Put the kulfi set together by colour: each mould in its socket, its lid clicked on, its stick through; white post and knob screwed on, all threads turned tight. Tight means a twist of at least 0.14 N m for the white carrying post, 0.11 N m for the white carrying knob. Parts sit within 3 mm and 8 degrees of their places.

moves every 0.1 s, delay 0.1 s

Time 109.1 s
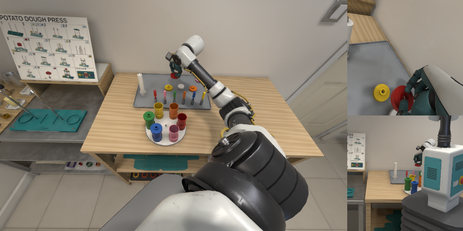C552 R506612407500600500453500588006t518532606i518562608m507545563r490543556l478542551e561594325 E456550

Rt499503499i501493496e497491493
Re496489492
Re495488492
Re495488492
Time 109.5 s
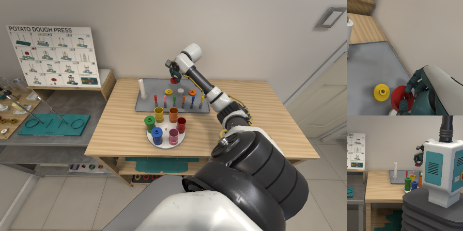C552 R504619409500600500453500588006t518532606i518562608m507545563r490543556l478542551e558598324 E456550

Re496488493
Re496488493
R500498498e496489494
Re497490495
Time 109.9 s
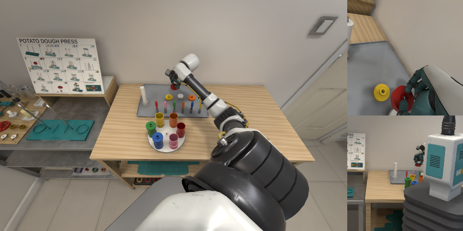C551 R502629411500600500453500588006t518532606i518562607m507545563r490543556l478542551e554603323 E456550

hold
Re499495498
hold
hold
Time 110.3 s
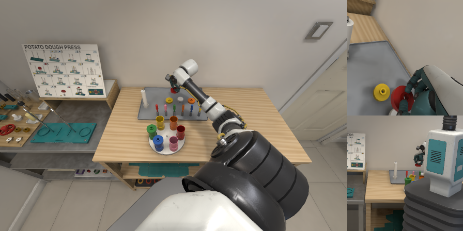C551 R502634411500600500453500588006t518532606i518562607m507545563r490543556l478542551e552605322 E456550

hold
hold
hold
hold
B498499502
